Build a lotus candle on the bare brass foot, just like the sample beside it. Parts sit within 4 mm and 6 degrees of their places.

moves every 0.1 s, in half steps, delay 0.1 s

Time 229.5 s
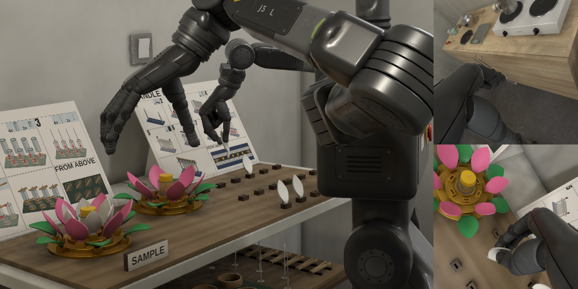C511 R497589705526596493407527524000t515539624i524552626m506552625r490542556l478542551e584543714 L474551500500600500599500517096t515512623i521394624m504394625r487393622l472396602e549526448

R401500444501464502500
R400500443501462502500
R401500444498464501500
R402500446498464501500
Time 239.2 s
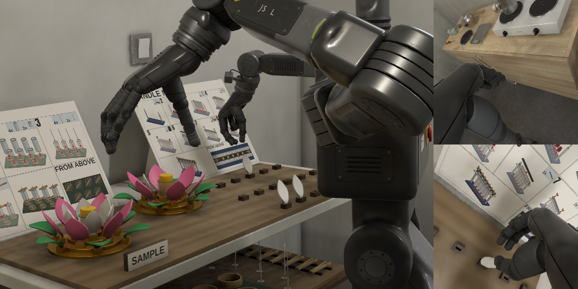C511 R512600758522596482424528558015t515532624i524562626m506562626r490540566l478539559e587546714 L474551500500600500599500517096t515512623i521394624m504394625r487393622l472396602e549526448

R508528502
R502518496
hold
hold
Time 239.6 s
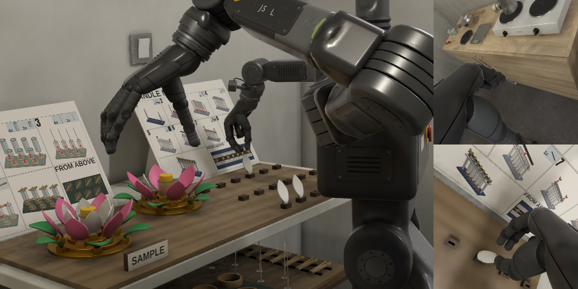C511 R515605760522596482426529561015t515532624i524562626m506562626r490540566l478539559e589547714 L474551500500600500599500517096t515512623i521394624m504394625r487393622l472396602e549526448

hold
hold
hold
R493498497
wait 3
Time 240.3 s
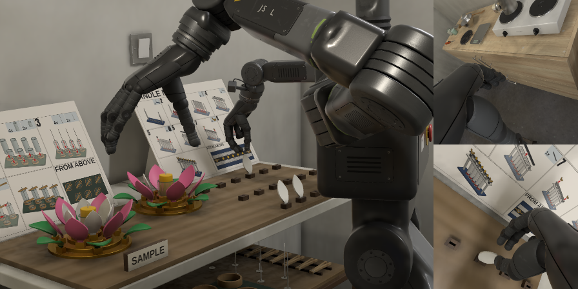C511 R514605759522596482426528561015t515532624i524562626m506562626r490540566l478539559e588547714 L474551500500600500599500517096t515512623i521394624m504394625r487393622l472396602e549526448

R499504498
R501510497501502502500
R504518495
R505522494499500503500
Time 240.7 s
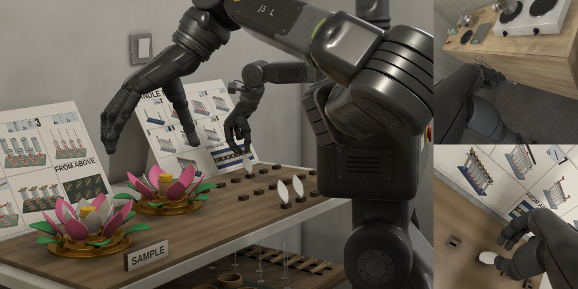C511 R514607759521596482426528561015t515532624i524562626m506562626r490540566l478539559e589548714 L474551500500600500599500517096t515512623i521394624m504394625r487393622l472396602e549526448

R505528494499500503500
R505530494
R504526495
R502520496
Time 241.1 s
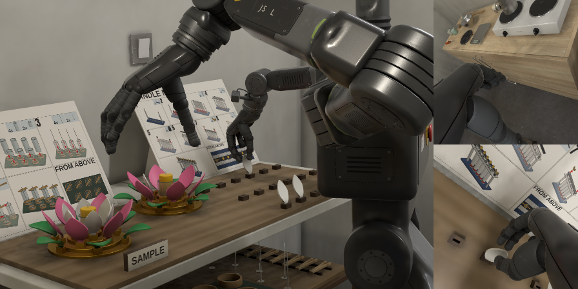C511 R516613758520596482426527561015t515532624i524562626m506562626r490540566l478539559e591549714 L474551500500600500599500517096t515512623i521394624m504394625r487393622l472396602e549526448

R501512497
hold
hold
Rt500503500i500497500m500497500
Rt500505500i500494500m500494500
